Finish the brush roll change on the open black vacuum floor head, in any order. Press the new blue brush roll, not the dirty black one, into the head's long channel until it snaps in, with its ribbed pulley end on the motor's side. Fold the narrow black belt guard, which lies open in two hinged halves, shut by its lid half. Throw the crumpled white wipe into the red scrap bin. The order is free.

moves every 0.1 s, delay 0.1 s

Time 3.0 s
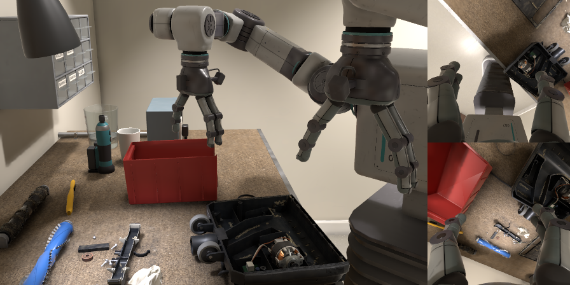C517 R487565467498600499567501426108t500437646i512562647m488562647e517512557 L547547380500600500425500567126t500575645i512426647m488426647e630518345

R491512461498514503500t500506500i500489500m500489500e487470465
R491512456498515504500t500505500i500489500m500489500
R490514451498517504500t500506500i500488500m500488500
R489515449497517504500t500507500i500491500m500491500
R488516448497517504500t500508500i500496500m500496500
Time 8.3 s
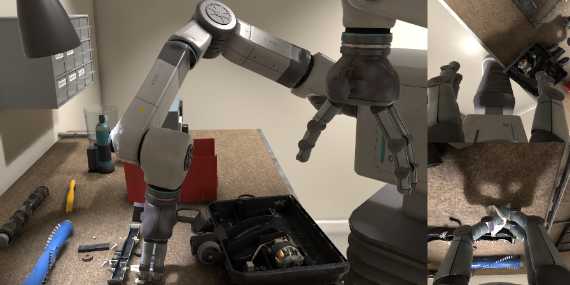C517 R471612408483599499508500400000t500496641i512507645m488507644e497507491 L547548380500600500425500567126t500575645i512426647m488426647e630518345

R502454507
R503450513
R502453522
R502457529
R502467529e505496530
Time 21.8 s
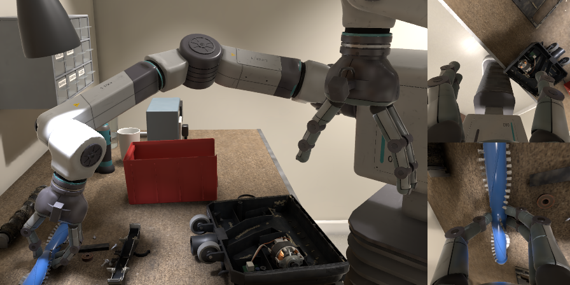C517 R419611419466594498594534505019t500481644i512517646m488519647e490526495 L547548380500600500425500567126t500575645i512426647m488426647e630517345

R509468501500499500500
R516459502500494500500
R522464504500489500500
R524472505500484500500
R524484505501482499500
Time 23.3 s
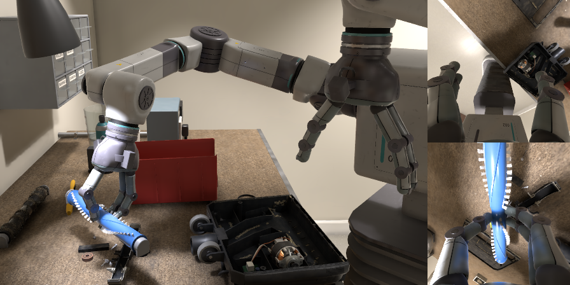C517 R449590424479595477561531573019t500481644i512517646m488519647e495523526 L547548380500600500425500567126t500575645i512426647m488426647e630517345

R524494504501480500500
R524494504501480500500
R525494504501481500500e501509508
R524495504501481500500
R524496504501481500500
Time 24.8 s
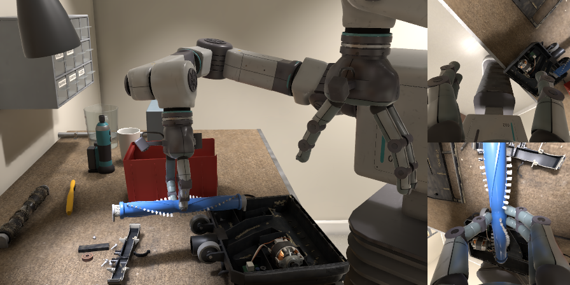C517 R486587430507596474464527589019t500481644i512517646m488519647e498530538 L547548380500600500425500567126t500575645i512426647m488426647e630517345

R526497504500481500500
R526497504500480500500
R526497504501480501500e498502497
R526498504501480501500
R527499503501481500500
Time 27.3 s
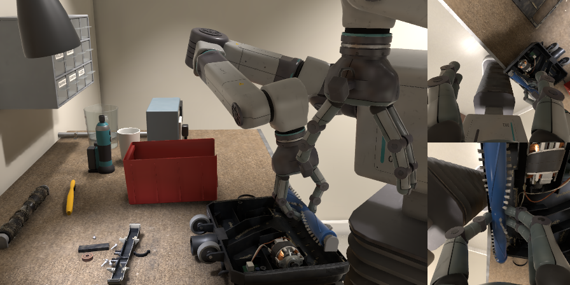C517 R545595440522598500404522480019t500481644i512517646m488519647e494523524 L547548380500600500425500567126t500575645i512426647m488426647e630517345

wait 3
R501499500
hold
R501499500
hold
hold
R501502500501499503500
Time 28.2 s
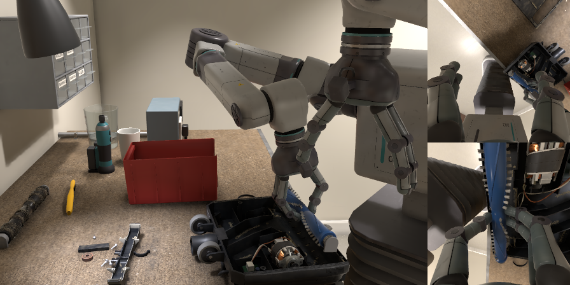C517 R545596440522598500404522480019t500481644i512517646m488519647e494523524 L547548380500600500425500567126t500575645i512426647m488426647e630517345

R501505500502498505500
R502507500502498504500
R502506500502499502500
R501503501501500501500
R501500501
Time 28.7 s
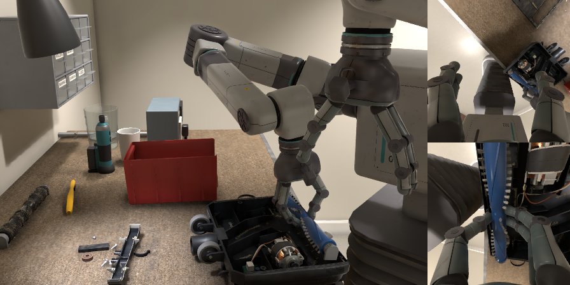C517 R545599440517598503404517478019t500481644i512517646m488519647e493521519 L547548380500600500425500567126t500575645i512426647m488426647e630517345

hold
hold
hold
R502499499
R502499499500500499500
R502500499
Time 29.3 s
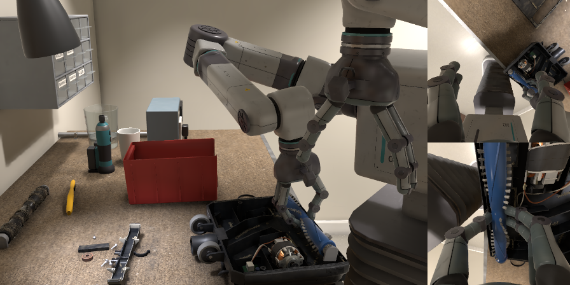C517 R545600440517599503404517478019t500481644i512517646m488519647e493521519 L547548380500600500425500567126t500575645i512426647m488426647e630517345

hold
R502500500
hold
R503499501
R503499501
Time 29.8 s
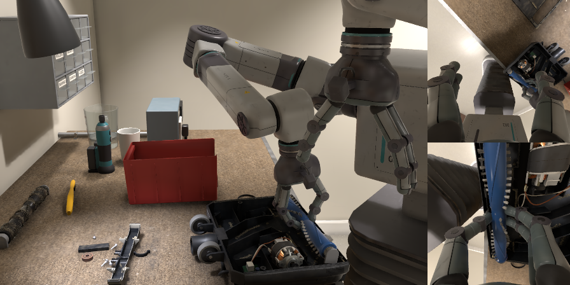C517 R546601440518598503404518478019t500481644i512517646m488519647e493521519 L547548380500600500425500567126t500575645i512426647m488426647e630517345

R502501500
R500502500
R498502500501500495500
R497502500502500490500
R498501500501501492500
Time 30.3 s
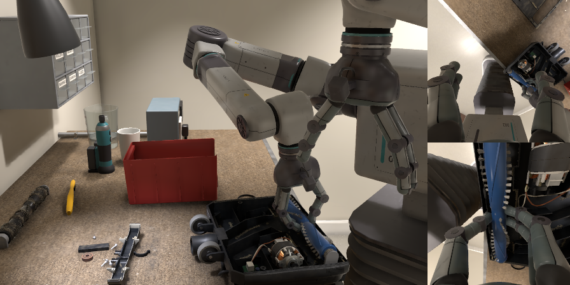C517 R545602440522597504405523479019t500481644i512517646m488519647e493524520 L547548380500600500425500567126t500575645i512426647m488426647e630517345

hold
R502498500500500500500
hold
hold
hold
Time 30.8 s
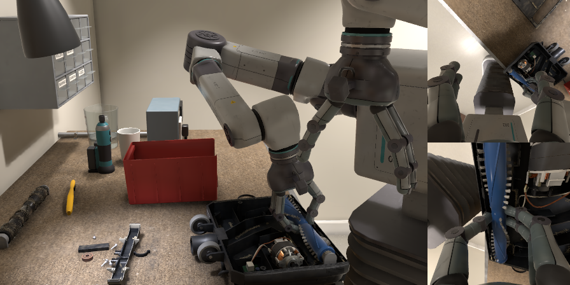C517 R545603440527596504406527479019t500481644i512517646m488519647e493524521 L547548380500600500425500567126t500575645i512426647m488426647e630517345

R501499500502500496500
R500500500503500492500e500499495
R500501500504500491500
R500500499503500492500e499497496
R501500500502499494500
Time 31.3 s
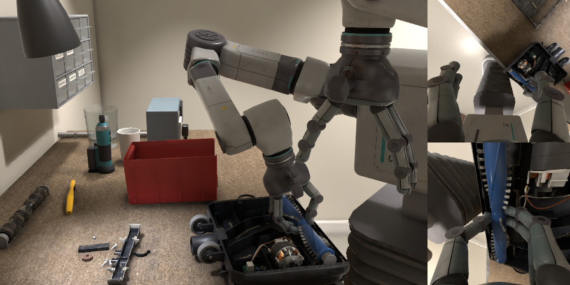C517 R545603440537592509410538481019t500481644i512517646m488519647e492524520 L547548380500600500425500567126t500575645i512426647m488426647e630517345

R502499500
R503499500501498500500
R504499500
hold
R502499500
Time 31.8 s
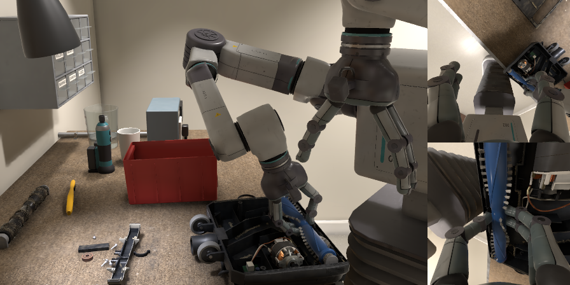C517 R545604439540591511411542479019t500481644i512517646m488519647e492524518 L547548380500600500425500567126t500575645i512426647m488426647e630517345

R501500500501500500500
R501501500502501501500
hold
hold
R500498500500500500500
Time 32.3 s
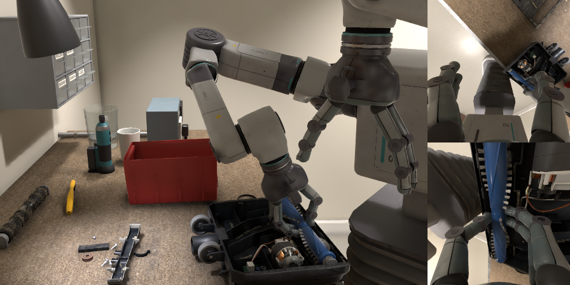C517 R545604439539591513411541481019t500481644i512517646m488519647e492523517 L547548380500600500425500567126t500575645i512426647m488426647e630517345

hold
R501498500
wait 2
R501501500499500500500i500476489m500473487
R502505500
R502507500499500500500
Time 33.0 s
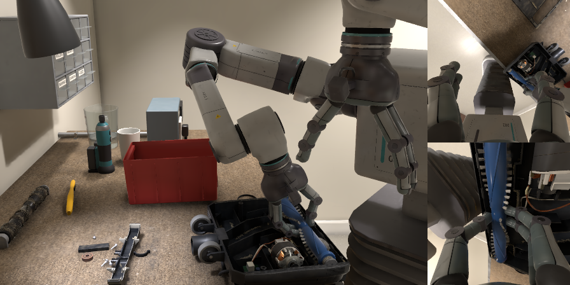C517 R545605440540591512411542481019t500481644i512517646m488518646e492524518 L547548380500600500425500567126t500575645i512426647m488426647e630517345

R501508500499500500500e500498496
R501510500e500498494
R502512500t500531484i500479490m500477490e499497493
R503513500e498500493
R503514500e498499493
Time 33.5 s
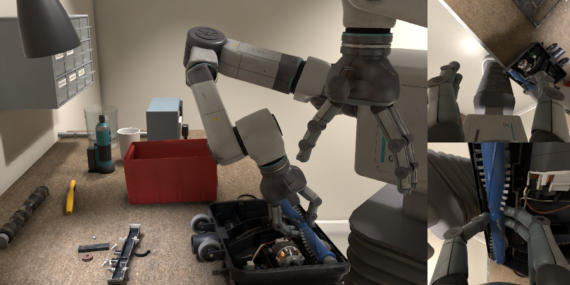C517 R545606439541591511412542481019t500479644i512514644m488516645e492522517 L547547380500600500425500567126t500575645i512426647m488426647e630517345

hold
hold
hold
hold
R503507500
R503500500501500501500
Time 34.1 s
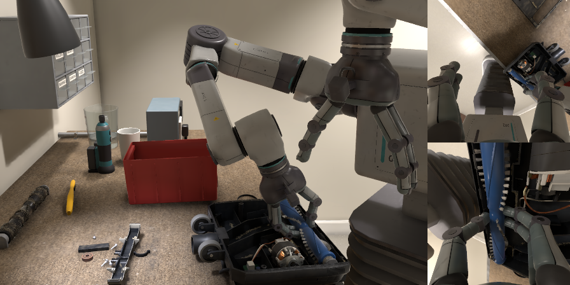C517 R545606439541591511411542481019t500478644i512514644m488516644e493522517 L547548380500600500425500567126t500575645i512426647m488426647e630518345

R503496500
R503493500501500501500
R502492500
hold
R502496501t500530486i500477490m500475489
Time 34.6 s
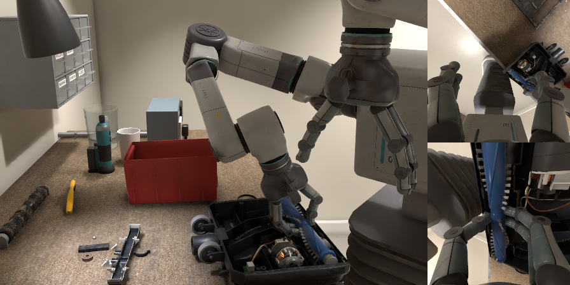C517 R545604439540591512411542481019t500480644i512516645m488518646e493520517 L547547380500600500425500567126t500575645i512426647m488426647e630517345

hold
hold
R501499500
hold
hold
R502500500501500501500
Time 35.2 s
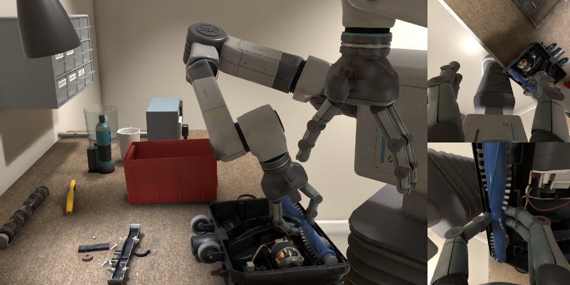C517 R545604439540591512411542481019t500481644i512516646m488518646e493520517 L547548380500600500425500567126t500575645i512426647m488426647e630517345

R502502499
hold
R502500500t500522490i500481492m500480491
Rt500508498i500493498m500493498
Rt500499500i500501500m500501500
Rt500499500i500501500m500501500
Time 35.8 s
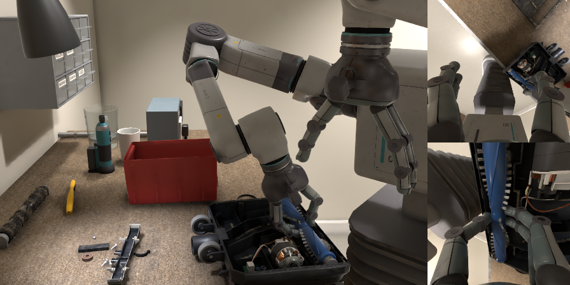C517 R545604439539591513411541482021t500480645i512517646m488519647e493520516 L547548380500600500425500567126t500575645i512426647m488426647e630517345

Rt500498500i500501500m500501500
R502500500t500497500i500501499m500501499
hold
Rt500496501
R501499501t500496501
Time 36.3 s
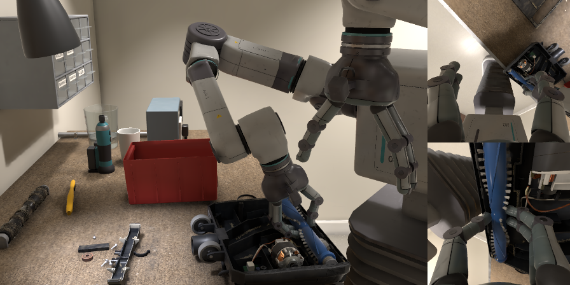C517 R545605439539591513411541482024t500479644i512519645m488521646e493520516 L547548380500600500425500567126t500575645i512426647m488426647e630517345

R500498505
R500497508t500496501
R501498507t500496501
R501498503t500499501
Rt500502500
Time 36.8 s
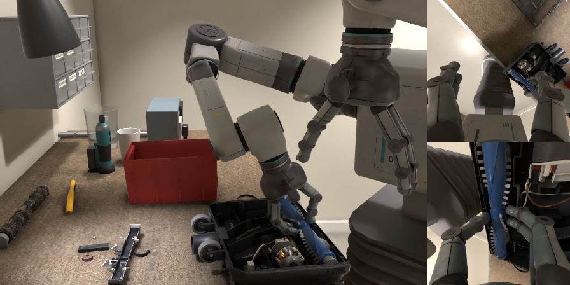C517 R545604442539591513411541482028t500475645i512520645m488521646e493521519 L547548380500600500425500567126t500575645i512426647m488426647e630517345

Ri500500501
Rt500501501m500499501
Rt500503501i500497501m500497501
Rt500504501m500496501
Rt500505500i500496500m500495500
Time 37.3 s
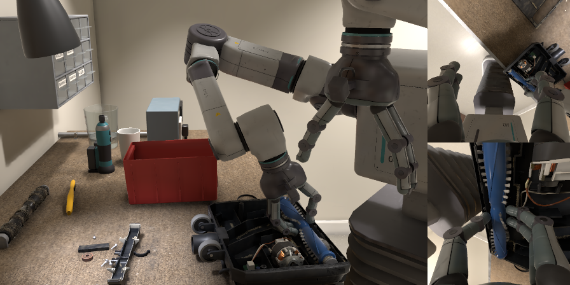C517 R544604441539591513411541482024t500478646i512520647m488520647e493521519 L547548380500600500425500567126t500575645i512426647m488426647e630517345

Rt500501500i500501500m500497500
Rt500512495i500491497m500490496
Rt500524488i500481492m500482492
Rt500532482i500474488m500475488
Rt500531483i500475489
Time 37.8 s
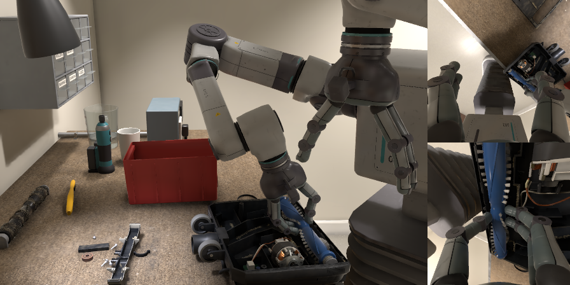C517 R544604442539591513411541482019t500482645i512518646m488518646e493521519 L547548380500600500425500567126t500575645i512426647m488426647e630517345

Rt500530484m500475489
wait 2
R501503501
R501507501499500500500
R501510501
R502513501
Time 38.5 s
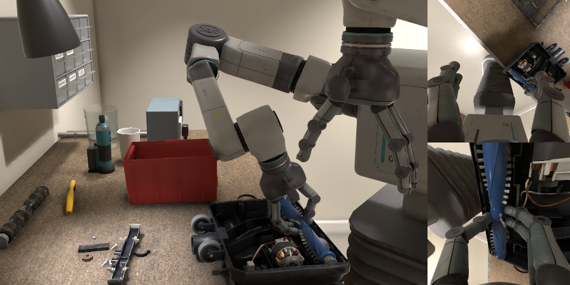C517 R544605441540591512411541481019t500481644i512517646m488517646e493521519 L547547380500600500425500567126t500575645i512426647m488426647e630517345

R502514501
R502517501
R502518502
R503518502i500479492m500479492
R504518502
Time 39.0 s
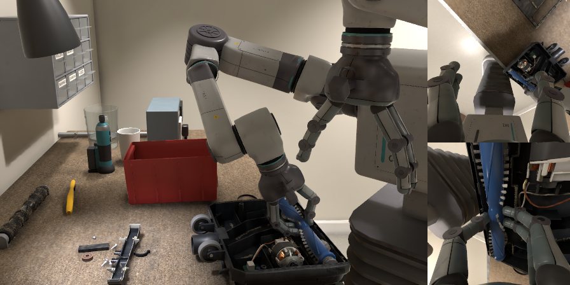C517 R544606441540591511411542481019t500477645i512513643m488513644e493522519 L547548380500600500425500567126t500575645i512426647m488426647e630517345

hold
hold
R504508502
R504500502
R504497502501500501500 L501498500
R503495502501500501500
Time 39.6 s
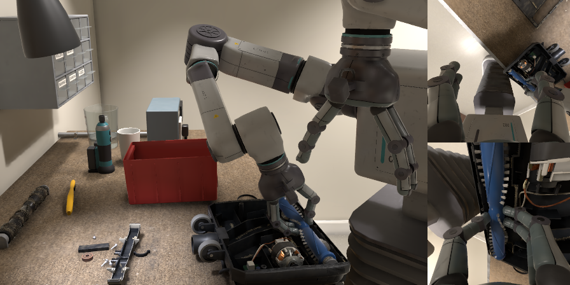C517 R544605441540591512411542481019t500480644i512516646m488516646e493521519 L547548379500600500425500567126t500575645i512426647m488426647e630518345

R503494501501500501500i500477490m500477489
R502494501t500530485i500475488m500475487
hold
hold
hold
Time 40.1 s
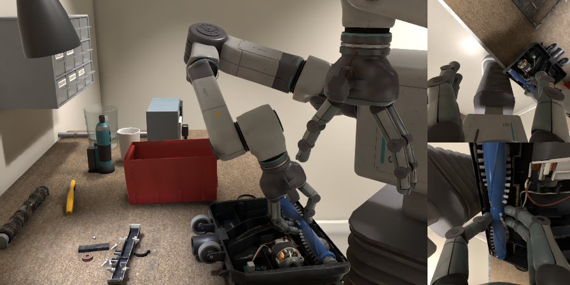C517 R544604442539591513411541482018t500482644i512517647m488517647e493520519 L547547380500600500425500567126t500575645i512426647m488426647e630517345

hold
R502498501
R502499501t500522490i500480491m500479491
Rt500508498i500493498m500493498
Rt500499500i500501500m500501500
Ri500501500m500501500
R501498500t500499500i500501500m500501500
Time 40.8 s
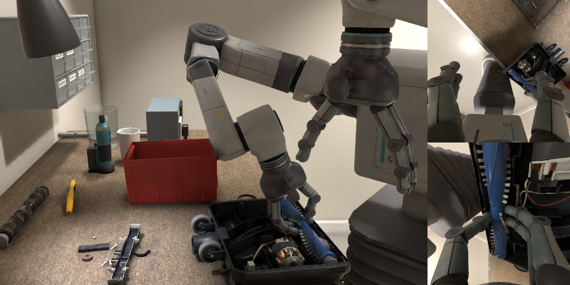C517 R544604442539591513411541482023t500479645i512519647m488519647e493520519 L547548380500600500425500567126t500575645i512426647m488426647e630517345

Rt500498500i500502500m500502500
Rt500496499i500504499m500504499
hold
Rt500498500i500504500m500504500
Rt500499501
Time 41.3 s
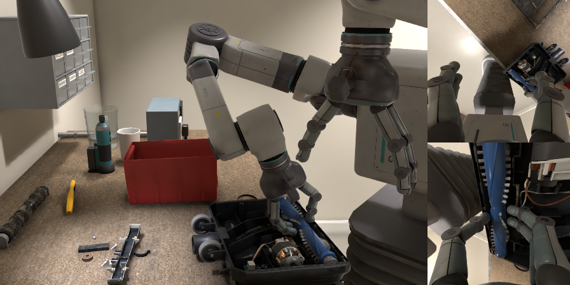C517 R544604442539591513411541482030t500476644i512523646m488523646e493520519 L547548380500600500425500567126t500575645i512426647m488426647e630517345

R501497500t500499501
R497489499
R492478498t500496501i500503500m500503500
R487471499500502502500t500493501i500506500m500506500e503499511
R482468502499504504500t500494500
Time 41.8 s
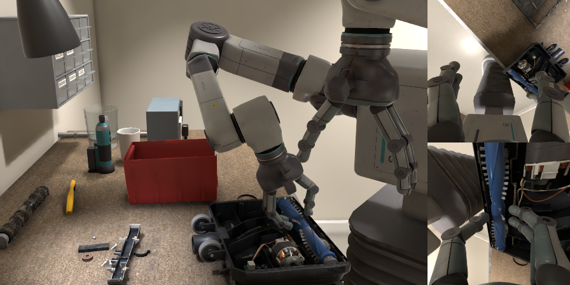C517 R541597441539591512410540482038t500472646i512527647m488527647e494520522 L547548380500600500425500567126t500575645i512426647m488426647e630517345

R476467508498507507500
R472467513498510510500
R471469516498512512500
R472471516498512512500
R477477513498510510500
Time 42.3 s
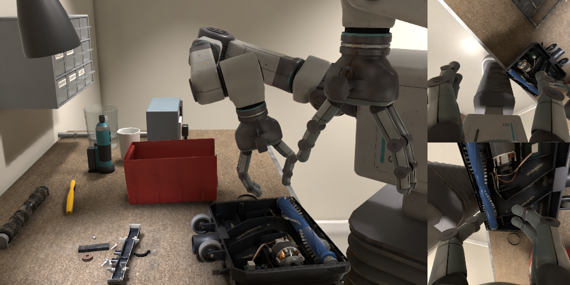C517 R526581447524597502403524498045t500468645i512530647m488530647e499524539 L547548380500600500425500567126t500575645i512426647m488426647e630517345

R483482509499507508500
R492490504500503504500
hold
hold
hold
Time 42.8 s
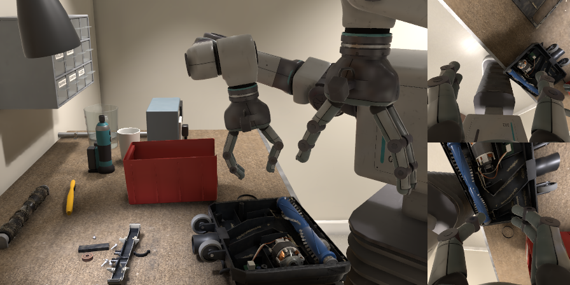C517 R521576449518598500402518504045t500468645i512530647m488530647e501526542 L547548380500600500425500567126t500575645i512426647m488426647e630517345

hold
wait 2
R501498500500502500500
R499498501500504501500
R498499502501506501500
R497499502501508501500
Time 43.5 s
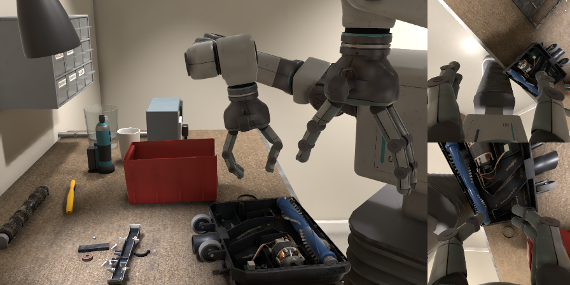C517 R520576449517599499402517509045t500468645i512530647m488530647e501527543 L547548380500600500425500567126t500575645i512426647m488426647e630517345

R495499502501510501500
R493499503501513501500e502500502
R492499504502515501500e503497504
R492498505502518501500e503500504
R491499505502520501500e503502505
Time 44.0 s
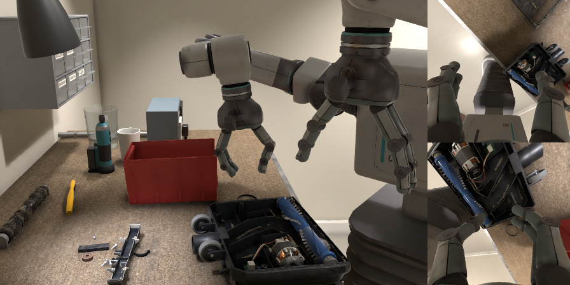C517 R515577451515599498407515533045t500468645i512530647m488530647e502528546 L547548380500600500425500567126t500575645i512426647m488426647e630517345

R490500505502522500500e503503505
R488500505502524501500e504500506
R488500506502526501500e504502506
R488500506502527500500e503505504
R488501506503528499500e502506505
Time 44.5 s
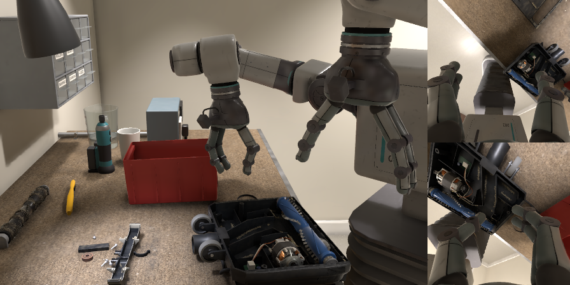C517 R509577453513599495430513571045t500468645i512530647m488530647e504531550 L547548380500600500425500567126t500575645i512426647m488426647e630517345

R488501506503530500500e503504506
R488501505502532500500e503505504
R488502505502532499500e503506505
R489503505503533498500e502506505
R489504504503534498500e501507502
